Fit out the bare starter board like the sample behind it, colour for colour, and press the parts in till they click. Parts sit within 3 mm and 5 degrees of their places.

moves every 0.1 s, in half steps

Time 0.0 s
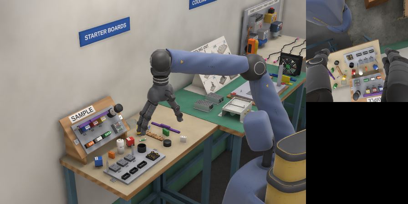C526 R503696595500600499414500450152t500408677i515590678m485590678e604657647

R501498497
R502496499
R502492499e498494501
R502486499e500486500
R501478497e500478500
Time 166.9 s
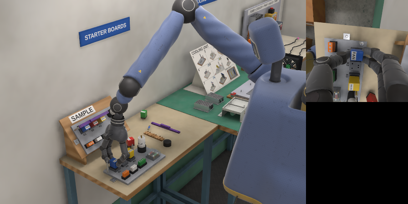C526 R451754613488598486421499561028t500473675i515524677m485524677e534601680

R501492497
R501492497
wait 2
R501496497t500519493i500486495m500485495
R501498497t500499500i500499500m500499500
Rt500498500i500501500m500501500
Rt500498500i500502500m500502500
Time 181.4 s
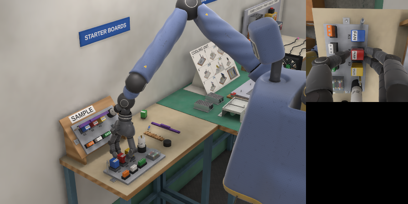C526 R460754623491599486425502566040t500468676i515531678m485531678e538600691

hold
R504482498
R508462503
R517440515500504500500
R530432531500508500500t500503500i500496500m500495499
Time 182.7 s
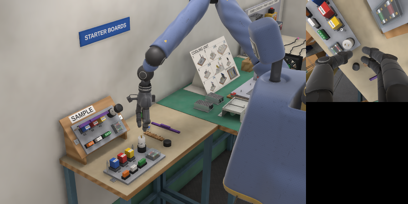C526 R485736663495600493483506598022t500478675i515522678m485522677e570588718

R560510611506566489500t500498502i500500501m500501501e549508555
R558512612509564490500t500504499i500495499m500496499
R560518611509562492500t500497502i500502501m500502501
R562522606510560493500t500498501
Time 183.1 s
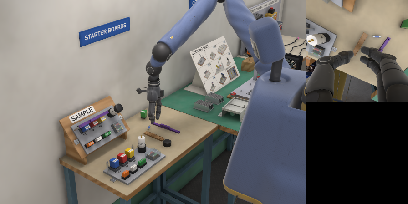C526 R497739687499600498528502596018t500479676i515520677m485520677e581590730

R561530598508554494500t500497501m500502501e545554581
R560540585509544496500e543590606
R551554563506530498500e529610605
R535558537504516498500e512610586
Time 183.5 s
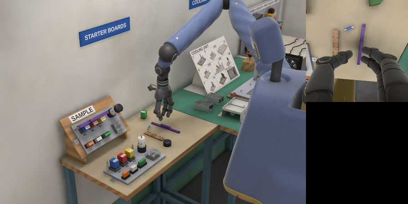C526 R510747705502600502557497582024t500476677i515522678m485522678e591605749

R517550515504506498500e497590560
R505536502e489558531
R501516497e491526510
hold
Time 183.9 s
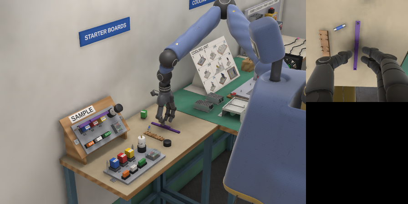C526 R512755707503600503559495580024t500476677i515522678m485522678e590617757

hold
hold
R499514498
R499530498
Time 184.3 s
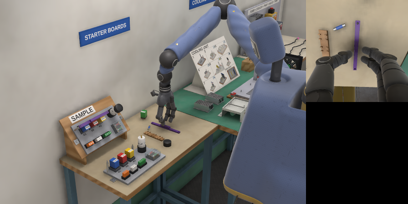C526 R512756707503600504559495580024t500476677i515522678m485522678e590618757

R501534497
R501526497
hold
R501502497
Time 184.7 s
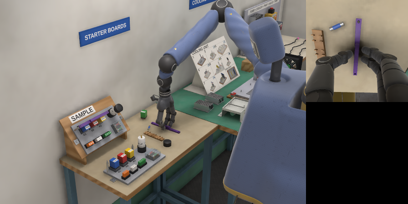C526 R512762707503600503559496580023t500476676i515522678m485522678e588622758

Rt500504500i500496500m500496500
Ri500495500m500495500
Rt500505500i500495500m500495500
Rt500504500i500495500m500495500
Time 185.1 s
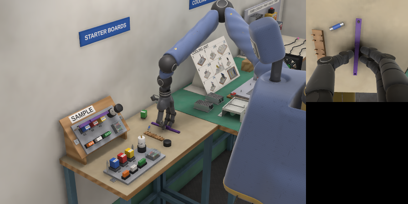C526 R512762707503600503559496580016t500480676i515518678m485518678e588622758

Rt500504500i500495500m500495500
Rt500504500i500495500m500495500
Rt500504500i500495500m500495500
Rt500506498i500495498m500495498
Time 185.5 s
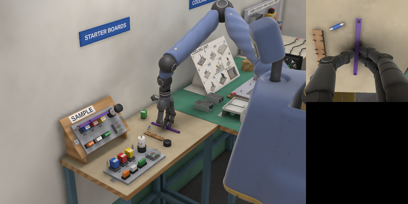C526 R512762707503600503559496580009t500482677i515514679m485514679e588622758

Rt500520491i500485493m500485493
Rt500532482i500475487m500475487
Rt500535479i500473486m500473486
Rt500535479i500472486m500472486
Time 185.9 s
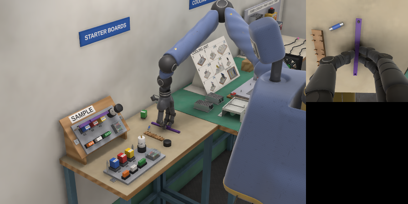C526 R512762707503600504559496580005t500485676i515513678m485513678e588622758

Rt500534480
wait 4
R499496498
hold
hold
hold
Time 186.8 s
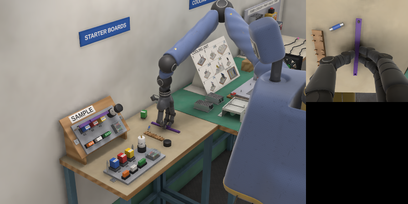C526 R512762707503600504559495580005t500485675i515513678m485513678e588622758

R500478496
R500458496
R497434493500502500500e519462488
R493420483500506500500
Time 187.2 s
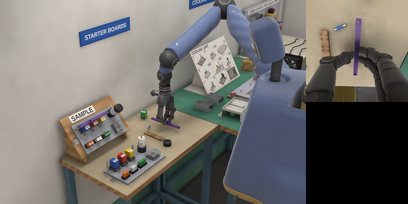C526 R511753707503600504560496580005t500485675i515513678m485513678e590617757

R478414464500518500500
R464426441500530500500
R447442420500544500500e447478457
R438456405500552500500e429486450
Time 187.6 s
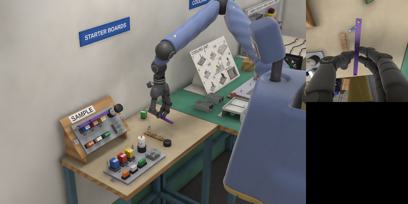C526 R503739694503600503578496563005t500485675i515513678m485513678e586609750

R435466397497556499500e420496449
R433472394497558499500e416504451
R431478394498558501500e415510449
R431482394498558501500e419514447
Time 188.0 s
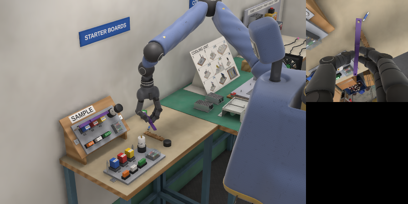C526 R489734672504600501596496526005t500485675i515513678m485513678e568608738

R431484393498560501500e417518442
R433488392500560500500e416522440
R431490393500560500500e416526436
R431492393497558499500e420530434
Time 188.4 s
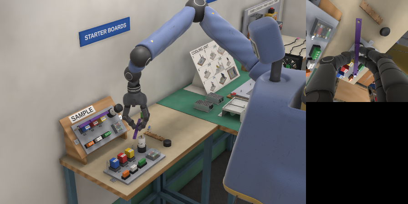C526 R474732650505600499598495483005t500485675i515513678m485513678e551612724

R431496394497558499500e424532432
R435500397499558498500e428530428
R441508408500552500500e441512423
R451514421500542500500e453506429
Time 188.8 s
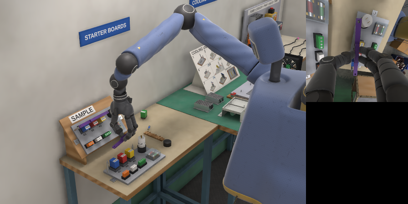C526 R461733630505600496585493447005t500485675i515513678m485513678e536616708

R465526443500530500500e461520454
R479540465500520500500e467536479
R489542485e479536496
R498532494e489526505
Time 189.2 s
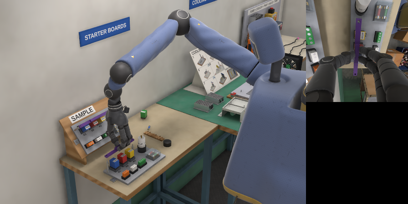C526 R457741624506600496577493437005t500485675i515513678m485513678e529621700

R501516497e493516505
R504504498e498506505
Re500502504
hold
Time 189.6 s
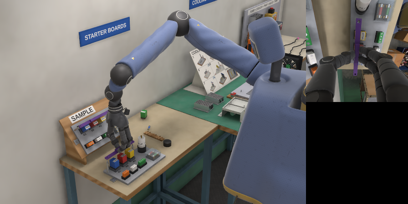C526 R457742624505600496578493437005t500485675i515513678m485513678e529622701

hold
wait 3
R500500496501500502500
R501502493503500503500
R501504493
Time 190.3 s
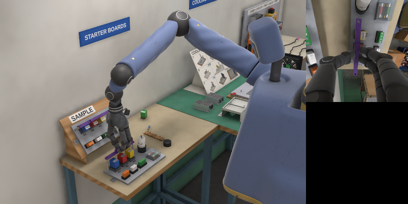C526 R457743623504600496578494437005t500485675i515513678m485513678e529622701

R500504496
R499506498
R502506499
R502508499
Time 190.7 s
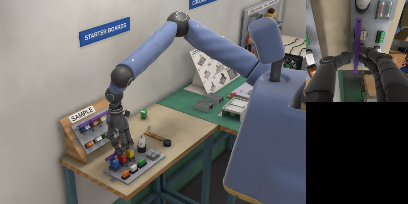C526 R457744623504600497578495437005t500485675i515513678m485513678e528623700

R501506497
R501504497
hold
hold
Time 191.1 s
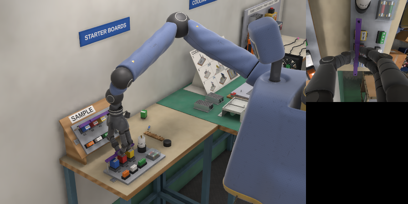C526 R457746623504600497578495437005t500485675i515513678m485513678e528624701

hold
R501504497
R501510497
R501516497
R499516498
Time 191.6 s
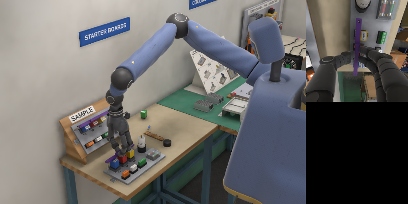C526 R457747623504600497578495437005t500485675i515513678m485513678e527625701

R501522497
R501528497
R501528497
hold
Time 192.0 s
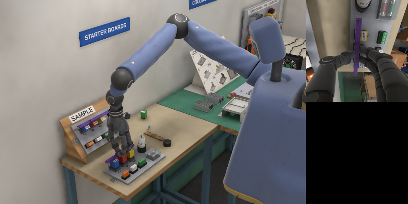C526 R457747623504600497578495437004t500485675i515513677m485513677e527625701

hold
R501514497
R501504497
R501496497
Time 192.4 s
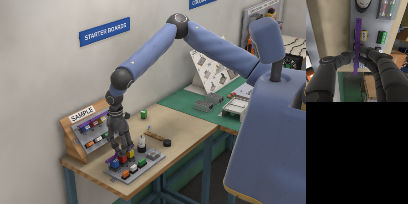C526 R457747623504600497578495437005t500485675i515513678m485513678e527625701

R501490497
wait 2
R501494497t500526486i500478490m500478490
Rt500509496i500492497m500492497
Rt500499500i500501500m500501500
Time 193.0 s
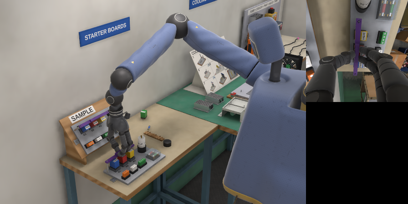C526 R457747623504600497578495437006t500484676i515513678m485513678e527625701

R499496498t500498500i500502500m500502500
Rt500498500i500503500m500503500
Rt500498499i500502499m500502499
Ri500502499m500502499
R501496497t500501500i500501500m500501500
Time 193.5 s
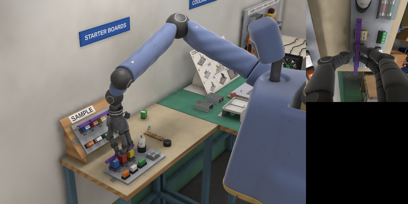C526 R457746623504600497578495437013t500481675i515517678m485517678e527625701

R501480497t500500501i500503500m500503500e506488498
R504462498t500499501e512478497
R514448507i500502500m500502500e523468508
R529444518500496500500t500495500i500504500m500504500
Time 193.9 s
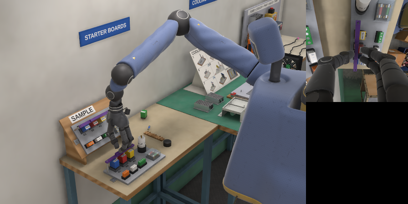C526 R458740624504600497578495437016t500481676i515519678m485519678e530620701

R553454538500492500500t500487500i500512500m500512500
R576472557500490500500t500485500i500514500m500514500
R595488571501488502500
R602496576501486502500e574484588
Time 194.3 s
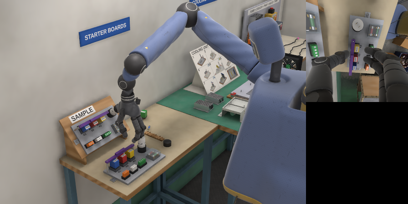C526 R472734635503600497582496443042t500466676i515532678m485532678e542614715

R606504577502486499500e578488587
R606510577501486497500e579494584
R604516577502484499500e581502583
R604520576502484499500e582506581
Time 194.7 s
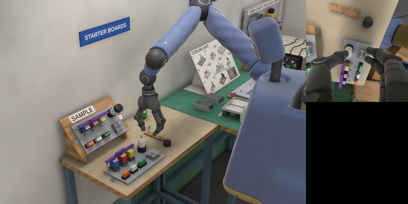C526 R494736652502600498588498452046t500465676i515534678m485534678e559612733

R597532570502486499500e572518574
R584544560501490497500e557528563
R556560539501494497500e526538546
R527568519501496497500e498544527
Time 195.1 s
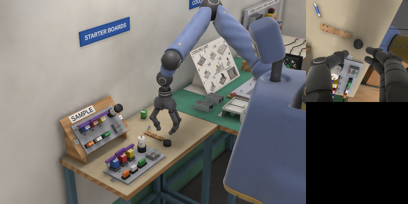C526 R511745665502600498591498459046t500465676i515534678m485534678e571617746

R509558505e484538513
R504540498
R501518497
hold
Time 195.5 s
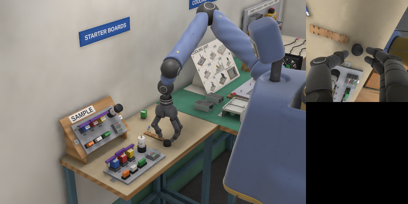C526 R512754665503600499591497459046t500465676i515534678m485534678e568623747

hold
R501496497
R501500497
R501516497501500502500
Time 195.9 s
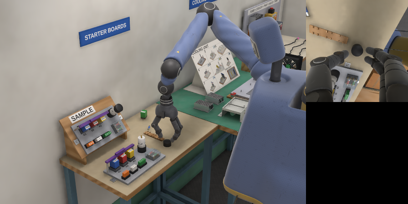C526 R512755666503600499591497459046t500465676i515534678m485534678e568623747

R501532497
R499536498
R499530498
R501516497
